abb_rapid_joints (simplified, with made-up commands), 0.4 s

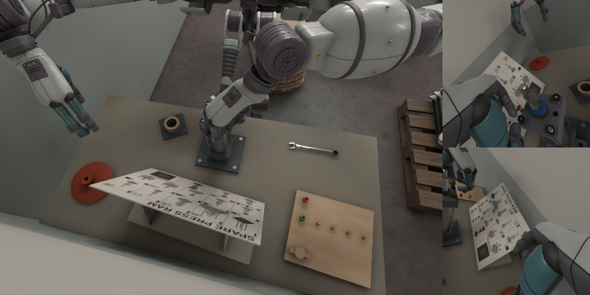R joints 133 69 -70 103 99 -78 -1, 719 -353 304, 0 0 -100, 80 60 0, 87, tips 21 4 153, 34 111 155, 10 111 155. L joints 146 44 -92 114 94 -60 24, 687 16 243, -1 -1 -100, -66 75 0, 4, tips 24 -41 133, 27 -76 136, 9 -54 92. Torso joints 287. Base. Camera 999 88 789, -42 -13 -90, -16 98 -6
T_ROB_R: MoveAbsJ [133.2,68.9,-70.2,102.7,99.5,-78.4,-0.9], v10, fine, tool0;
T_ROB_R: g_MoveTo 86.9;
T_ROB_R: Set_thumb [21.5,4.2,153.3];
T_ROB_R: Set_index [33.9,111.4,154.6];
T_ROB_R: Set_middle [9.6,111.5,154.6];
T_ROB_L: MoveAbsJ [145.8,44.2,-92.5,113.7,93.6,-60.2,24.5], v10, fine, tool0;
T_ROB_L: g_MoveTo 3.8;
T_ROB_L: Set_thumb [24.0,-40.8,133.2];
T_ROB_L: Set_index [26.5,-75.8,135.5];
T_ROB_L: Set_middle [8.8,-54.2,92.1];
Set_torso [287.4];
Set_base [0.0,0.0,0.0];

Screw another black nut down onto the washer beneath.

T_ROB_R: MoveAbsJ [133.2,68.8,-70.3,102.6,99.4,-78.3,-0.9], v10, fine, tool0;
T_ROB_R: g_MoveTo 86.7;
T_ROB_R: Set_thumb [21.5,4.5,153.3];
T_ROB_R: Set_index [33.9,111.8,154.5];
T_ROB_R: Set_middle [9.5,112.0,154.6];
T_ROB_L: MoveAbsJ [146.0,42.8,-92.4,115.5,92.1,-60.2,28.2], v80, fine, tool0;
T_ROB_L: g_MoveTo 3.6;
T_ROB_L: Set_thumb [24.2,-40.5,133.2];
T_ROB_L: Set_index [26.1,-75.7,135.5];
T_ROB_L: Set_middle [8.8,-54.2,93.1];
Set_base [0.3,0.1,0.0];
